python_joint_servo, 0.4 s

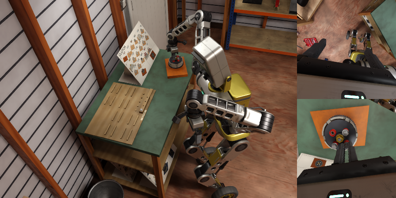R joints 23 141 -77 110 135 -46 139, 118 -584 129, 0 0 -100, 3 100 0, 11. L joints 7 142 28 95 -31 109 -153, 283 287 466, 0 0 -100, 0 -100 0, 110. Torso joints 371. Base. Camera 550 981 1527, -9 -66 -75, -97 24 -10
right.servo_j([0.399, 2.457, -1.342, 1.919, 2.356, -0.807, 2.418])
right.gripper.move(0.011)
left.servo_j([0.117, 2.482, 0.492, 1.656, -0.535, 1.899, -2.678])
left.gripper.move(0.110)
torso.move(0.371)
base.move(0.000, 0.000, 0.000)

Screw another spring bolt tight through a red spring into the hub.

right.servo_j([0.389, 2.461, -1.340, 1.919, 2.370, -0.799, 2.459])
right.gripper.move(0.026)
left.servo_j([0.116, 2.482, 0.491, 1.655, -0.535, 1.899, -2.678])
